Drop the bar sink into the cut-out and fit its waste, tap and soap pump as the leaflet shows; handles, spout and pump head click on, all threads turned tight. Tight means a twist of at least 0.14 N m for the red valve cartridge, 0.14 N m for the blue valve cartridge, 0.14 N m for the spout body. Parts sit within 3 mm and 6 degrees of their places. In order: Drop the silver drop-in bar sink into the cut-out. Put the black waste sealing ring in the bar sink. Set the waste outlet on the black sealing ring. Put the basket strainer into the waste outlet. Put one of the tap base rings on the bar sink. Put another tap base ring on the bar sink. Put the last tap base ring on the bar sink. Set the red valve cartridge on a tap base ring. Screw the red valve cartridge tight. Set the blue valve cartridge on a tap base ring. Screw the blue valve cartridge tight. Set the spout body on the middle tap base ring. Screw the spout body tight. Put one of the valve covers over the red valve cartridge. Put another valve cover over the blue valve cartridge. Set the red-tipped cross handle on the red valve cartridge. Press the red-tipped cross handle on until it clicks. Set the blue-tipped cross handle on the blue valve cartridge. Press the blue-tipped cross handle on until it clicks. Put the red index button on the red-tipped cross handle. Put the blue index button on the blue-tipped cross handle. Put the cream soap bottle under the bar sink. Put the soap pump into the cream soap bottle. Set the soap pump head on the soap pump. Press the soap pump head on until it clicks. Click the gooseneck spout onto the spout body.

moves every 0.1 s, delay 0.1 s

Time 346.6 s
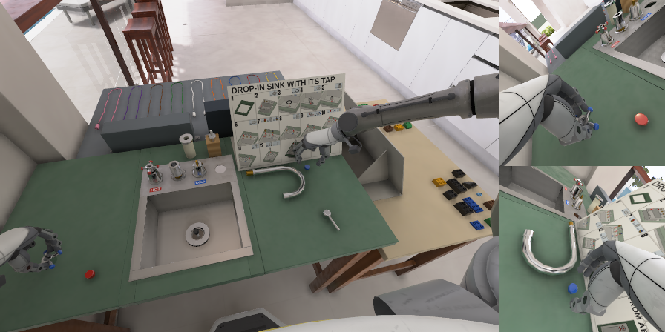C550 R555650382501600500405500531051t513517634i525584635m507585635r489543571e620543324 L374645298499600499503499400027t515472634i525430636m507429635r489454561e381619190 E488550

L540491539501535499500t500487497e472488550
L541491539500538499500t500487497m499507497e474487558
L541491538500541499500t500486496e478485564
L541490539501543499500t500486496e484485571
L541490539501544499500t500486497e492486577
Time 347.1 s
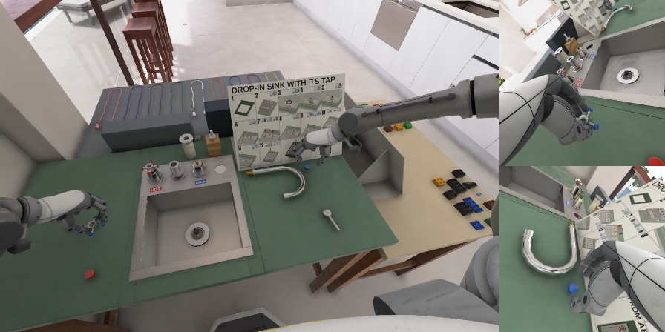C550 R555650381501600500405501531051t513517634i525584635m507585635r489543571e620543323 L396641319499600499441499419026t515472634i525430635m507429635r489453560e367613217 E488550

L541490539501544499500t500486497e501487581
L542490539501543499500t500486497e511488583
L542490539500541499500t500486497e521488582
L541490539500537499500t499486497e528487579
L541489539500534499500t499486497
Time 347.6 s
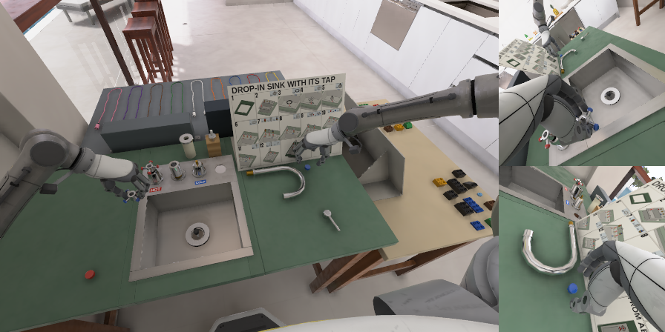C550 R555650381501600500405501531051t513517634i525584635m507585635r489543571e621543323 L418637340499600500401499485026t515472634i525430635m507429635r489453560e369606258 E488550

L541490538500530499500t499486496
L541490538501526500500t499486496
L541491538501521500500t499486496
L541491537501518500500t499486497e546472553
L540496536501515500500t499486497i500506499e546468548
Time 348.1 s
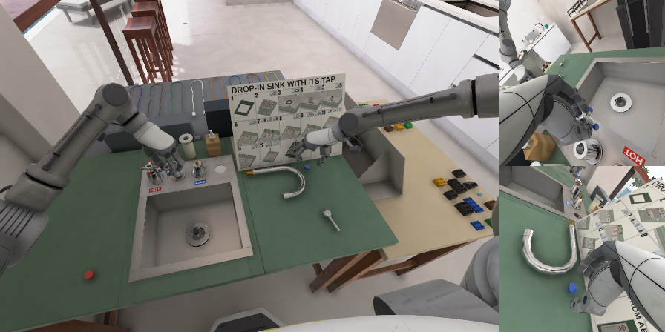C550 R555650381501600500405500531051t513517634i525584635m507585635r489543571e620543322 L439632361500600499407501537026t515472634i525430635m507430635r489453560e389596293 E488550

L536502534501512500500t499486497e550472540
L522511522501507500500t499486496e539485525
L509515508501503500500t499486496
L500511500t499486496
Lt499486497
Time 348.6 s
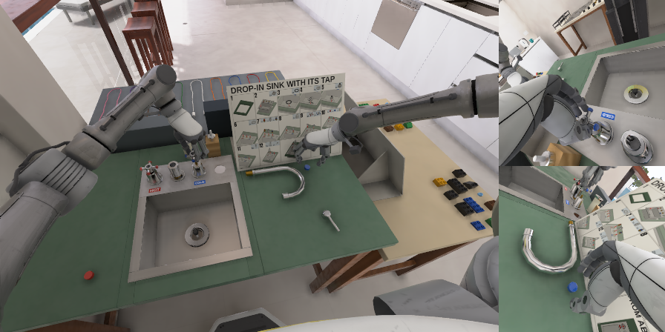C550 R555651381500600500405500531051t513517634i525584635m507585635r489543571e620542322 L454636375500600499416501554026t515472634i526430636m507429635r489453560e408586309 E488550

L499500498501500500500t498491498i500504499m500504499
Lt498491498
Lt498490498
L500502499500496500500t498490498
L500505499499493500500t498490498
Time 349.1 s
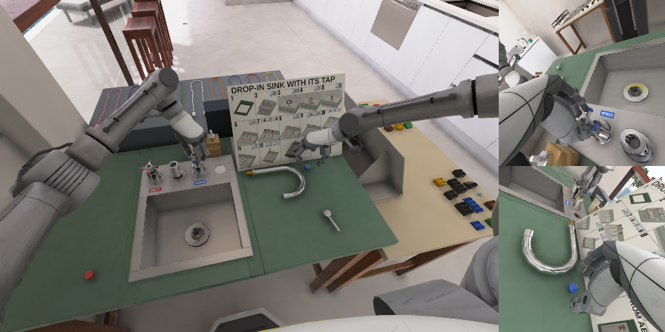C550 R555651381500600500405500531051t513517634i525584635m507585635r489543571e620543322 L454637375500600500416500554027t515472634i526430636m507429635r489453560e409586310 E488550

L500508498499493499500t498490498
L500509498499495499500t498490498
L500508498t498490498
L500506499t498490498
Lt498490498
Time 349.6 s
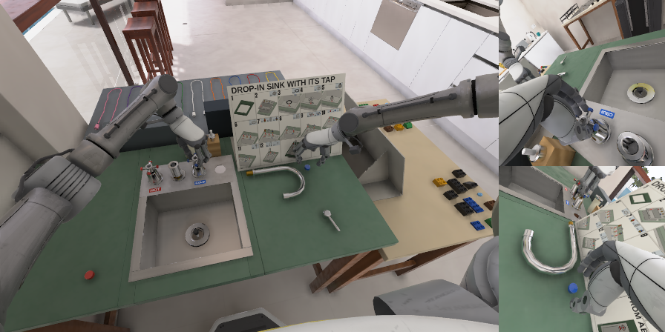C550 R555650381500600500405500531051t513517634i525584635m507585635r489543571e620543322 L455641375501600498411502546027t515473634i526430636m508429635r489453560e409589308 E488550

Lt498490498
Lt498489497
Lt498490498
Lt498490498
Lt498490498
Lt498490498
L499500498t498490498
Lt498490498
Lt498490498
Lt498489497m499505498
Lt498487497i499505498m499506498
Lt499493498i500503499m499503499
Lt500501500i500500501m501500500
